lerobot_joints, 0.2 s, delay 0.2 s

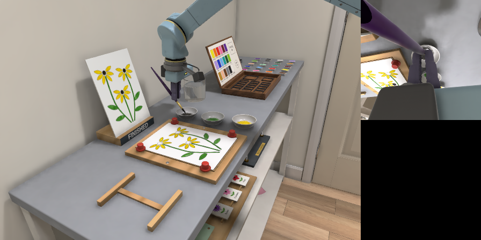R joints -5 56 -5 68 -12 60 -17, 723 19 68, 8 -1 -100, 0 -100 1, 7. Torso joints 503. Camera 304 664 355, 48 -76 -44, -86 -51 -5
{"j1.pos": -4.5, "j2.pos": 56.2, "j3.pos": -5.2, "j4.pos": 68.0, "j5.pos": -11.8, "j6.pos": 60.2, "j7.pos": -17.1, "grip.pos": 10, "t1.pos": 503.3}

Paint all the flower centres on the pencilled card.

{"j1.pos": -10.3, "j2.pos": 53.0, "j3.pos": -6.0, "j4.pos": 69.6, "j5.pos": -12.5, "j6.pos": 62.3, "j7.pos": -12.7, "grip.pos": 0, "t1.pos": 503.3}
